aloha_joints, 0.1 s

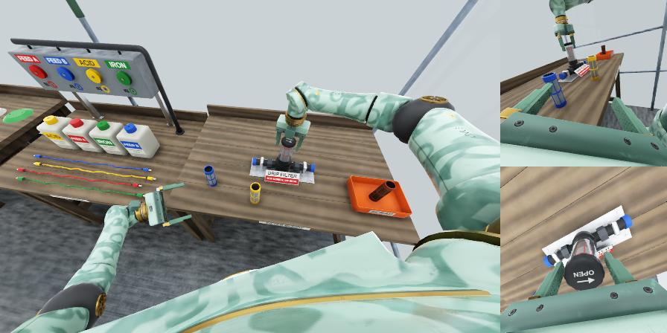R joints 78 43 -90 75 -126 91 45, 531 -305 164, 0 0 -100, -64 -77 -1, 73. L joints 24 14 -7 47 138 -110 77, 441 137 84, 5 -100 -7, -90 -2 -44, 110. Torso joints 429. Base. Camera 110 -21 658, 58 -17 -80, -28 -96 0
[0.420, 0.241, -0.114, 0.821, 2.401, -1.921, 1.347, 1.00, 1.354, 0.755, -1.563, 1.314, -2.196, 1.597, 0.792, 0.66, 0.429, 0.000, 0.000, 0.000]

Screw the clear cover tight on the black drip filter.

[0.420, 0.242, -0.114, 0.822, 2.400, -1.921, 1.347, 1.00, 1.388, 0.761, -1.621, 1.326, -2.151, 1.556, 0.348, 0.66, 0.429, 0.000, 0.000, 0.000]
